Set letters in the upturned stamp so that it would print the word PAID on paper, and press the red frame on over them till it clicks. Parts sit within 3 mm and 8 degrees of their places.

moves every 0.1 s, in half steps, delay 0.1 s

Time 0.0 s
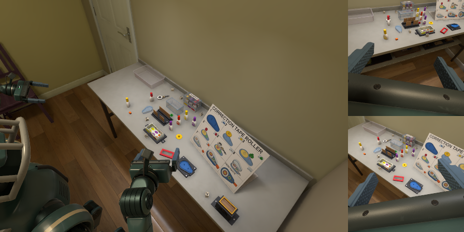C548 R490638335519540590597479489110e487669232 L323671449588538527524513404110e270700378

hold
R500496500 L500494500
R500482500e500482500 L500482500e500482500
R500464500e500466500 L500466500e500466500
R500452500e499452498 L500454500e499456503
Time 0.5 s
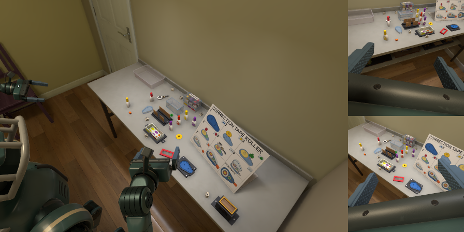C548 R490635335519540590597479489110e487667232 L323667449589538527524513404110e270698378

R500454500e499450498 L500452500e499456503
R500456500e499456498 L500454500e500456500
R500456500e500458500 L500458500e500456500
R500458500e500458500 L500460500e500458500
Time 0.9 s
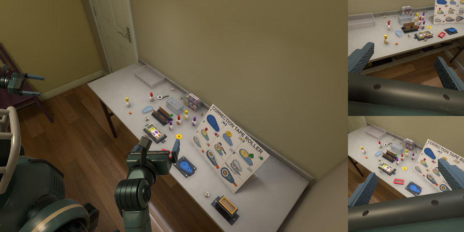C548 R490626335519540590597478489110e487656232 L323658449589538527524513404110e270688378

R500466500e501466502 L500466500e501462497
R500480500e502482503 L500478500e501474494
hold
hold
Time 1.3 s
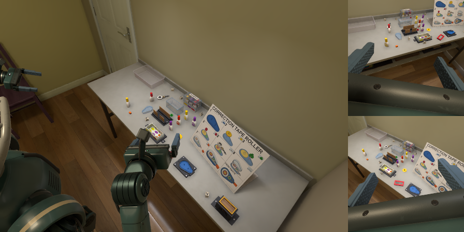C548 R490619335519540590597479489110e487649232 L323651449588538527524513404110e270680378

hold
hold
R500498500
B500500499
B501502494
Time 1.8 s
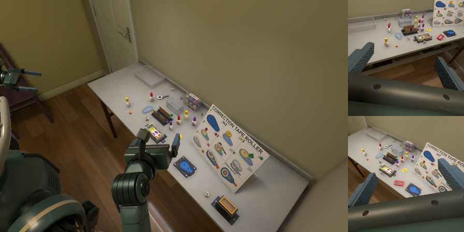C548 R490619335519540590597478489110e487649232 L323651449588538527524513404110e270680378

B503505488
B505507481
B507509474
B509511466
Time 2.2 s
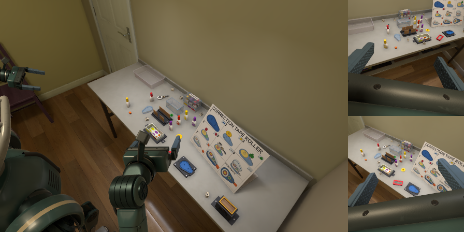C548 R490619333522540589597478486110e484649230 L327651452589538524521513403110e272680383

B510514460
B511516455
B513518449
B514519444
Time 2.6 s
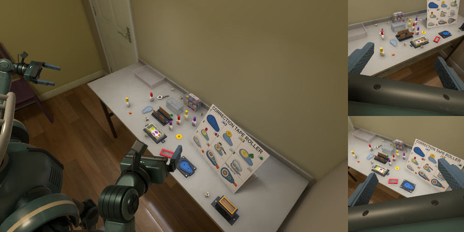C548 R491619325532540586594479474110e473649224 L344651463592538513509513401110e281680401

B516520439
B517522434
B518524430
B519525427
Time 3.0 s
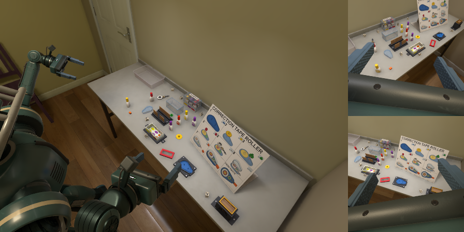C548 R492619313548540578588479457110e455649217 L372651475592538496490513401110e298680426

B521526424
B521526421
B521527419
B522527418
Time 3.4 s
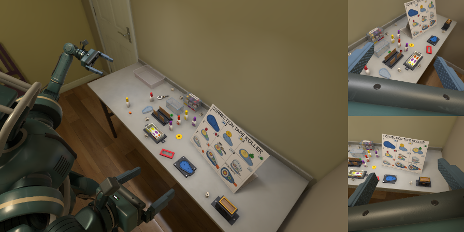C548 R489619298565540565576478438110e430649213 L410651484589538475468513406110e327680453

B522528417
B522528417
B522528417
B522527417
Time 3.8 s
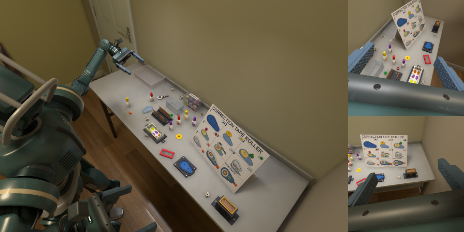C548 R481619283579540547558478421110e404649215 L452651482580538453445513417110e364680473

B521527419
B521527421
B520525425
B519524427
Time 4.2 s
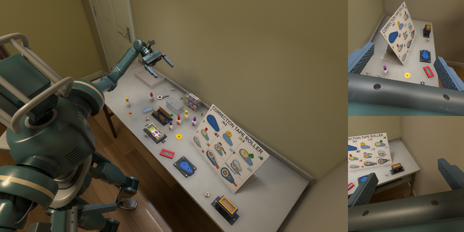C548 R471619270588540526536479409110e379649224 L492651470566538435426513434110e404680484

B518523431
B517522435
B516521440
B514519445
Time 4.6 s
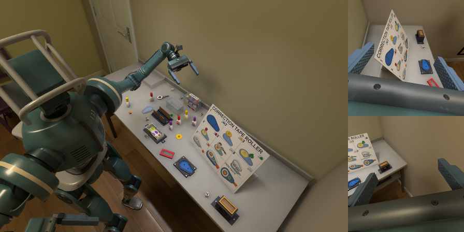C548 R459619261592540506516479404110e359649236 L523651452550538422414513451110e440680484

B513517450
B511515455
B510513461
B508511468
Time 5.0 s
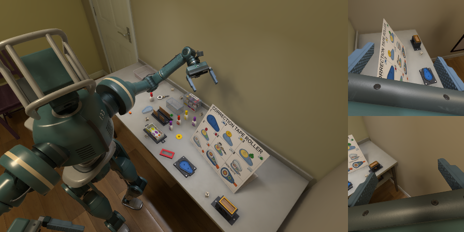C548 R450619257591540492501479402110e347649247 L543651435537538415407513465110e466680480

B506509475
B504507482
B503504489
B501502495
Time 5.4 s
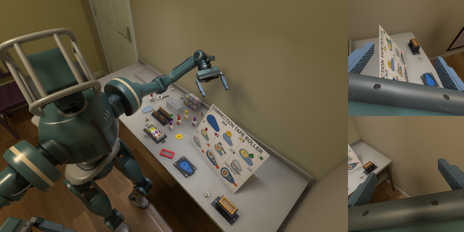C548 R445619255590540484493478403110e342649254 L552651426530538413405513472110e479680476

hold
hold
hold
hold
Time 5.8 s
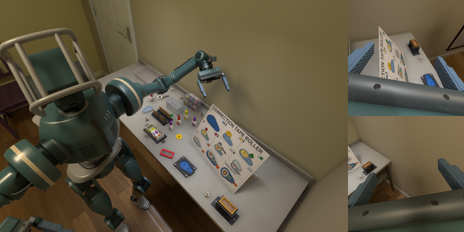C548 R444619255590540484492478403110e341649254 L553651425530538412405513473110e480680476

L496508501502504496460
L489518502504510492460
L484528501507516488460
L479536502509522484460
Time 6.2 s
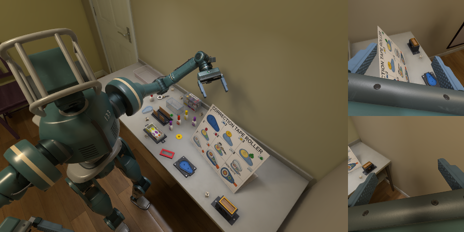C548 R444619255590540484492478403110e341649254 L552653425528538412404516477096e480681476

L476542504510526483460
L473546506512528482460
L470548506512530482468
L470550506512530482500
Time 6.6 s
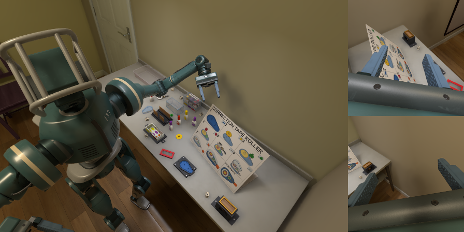C548 R444619255590540484492478403110e341649254 L547662426517543411405530496060e478684475

L470550506514530481500e486504505
L468550507515530483500e478490517
L467548508516530484500e475478527
L468548510516530484500e477480523
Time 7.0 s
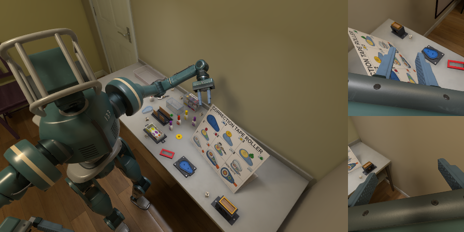C548 R444619255590540484492478403110e341649254 L540673427503550414412542521037e474685476

L468548510514530485500e478480520
L466550511514530485500e479482519
L465552512516530484500e478478520
L465550512517530486500e481478518
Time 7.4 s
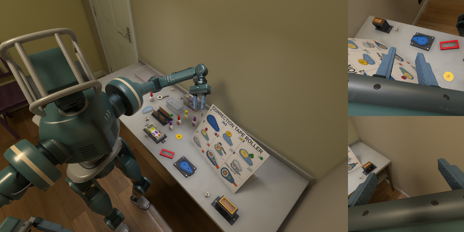C548 R444619255590540484492478403110e341649254 L534682429492559420422547542037e469681480

L465548512518530488500e481474518
L464548515517530489500e481480515
L462548516517530489500e482490510
L461550517517532489500
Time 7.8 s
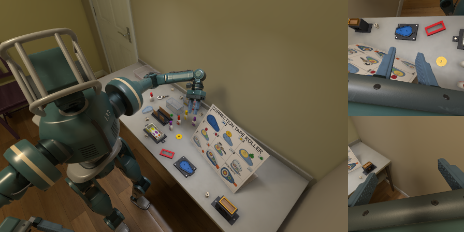C548 R444619255590540484492478403110e341649254 L525695432480571433442547567037e465676484

L459548518518532490500
L459546521516532491500
L458544524516532491500
L456544525516532491500
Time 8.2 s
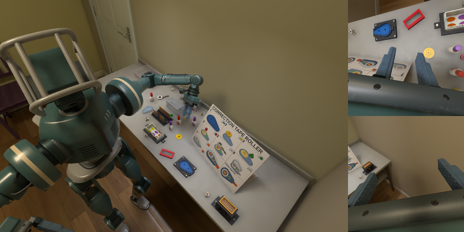C548 R444619255590540484492479403110e341649254 L516705436472581449464541584037e461676485

L455540526517532493500
L451536531517532493500
L449532532517532493500
L448530533515532494500
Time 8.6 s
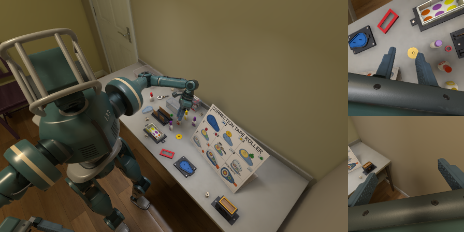C548 R444619255590540484492478403110e341649254 L506714442466588467489531595037e455676486

L448528533514532495500
L448528533515534497500
L448526533515534497500
L446526535515534497500
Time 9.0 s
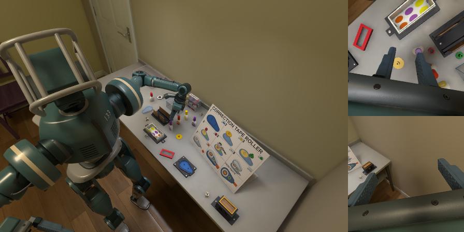C548 R444619255590540484492478403110e341649254 L494721449464592487514519597037e446675487

L443526534515534497500
L443526534513534498500e447486500
L443526534512534499500e438500491
L443526534510536500500e432512481
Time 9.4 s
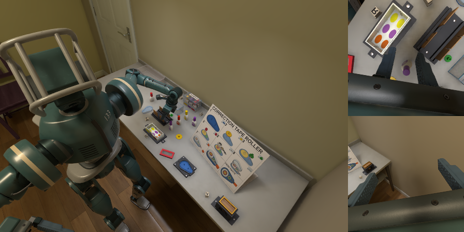C548 R444619255590540484492478403110e341649254 L482727456465593507539508592037e435671488

L443526534510536500500e423518473
L443526534510536500500e415522461
L443526534508536502500e408524451
L445528533506536501500e406520441
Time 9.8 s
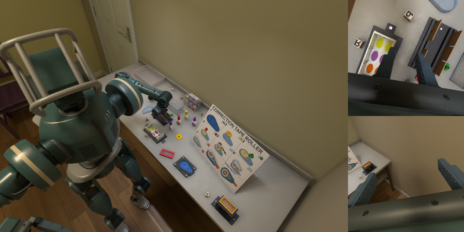C548 R444619255590540484492478403110e341649254 L469733464469592523562501578037e418675482

L445528533506536501500e404518427
L447530532506536501500e407514418
L453530527504534502500e422510418
L463526523502528503500e441506429
